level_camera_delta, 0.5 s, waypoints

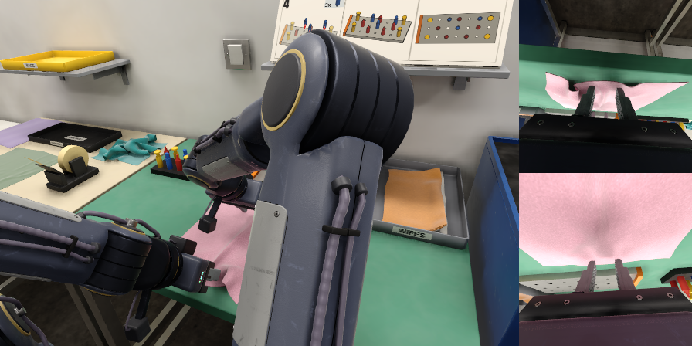R -44 421 583, 25 82 52, -90 0 43, 30. L -129 434 416, 28 75 60, -90 0 43, 33. Base. Camera 451, -3 49 87, 100 7 0

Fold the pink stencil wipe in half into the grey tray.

R500496500501500501542 L500500500499500499501 B500500500
